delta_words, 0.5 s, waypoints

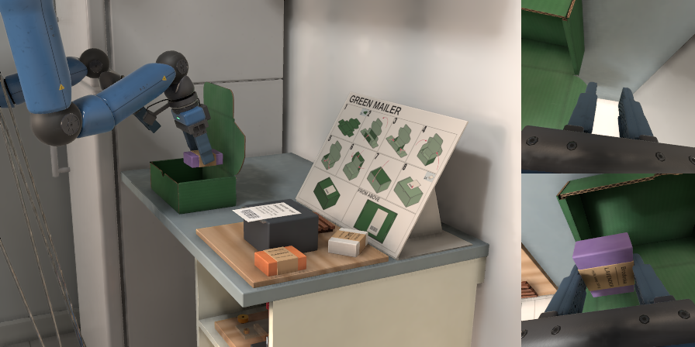R -139 382 1546, 28 95 13, -45 0 89, 58. L -290 351 1751, 58 77 28, -43 0 90, 30. Base. Camera 1350, 0 27 96, 100 0 0

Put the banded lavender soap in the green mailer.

R left 48 down 20 away 104 cw 1 close 8 L right 0 tipaway 0 B500500500
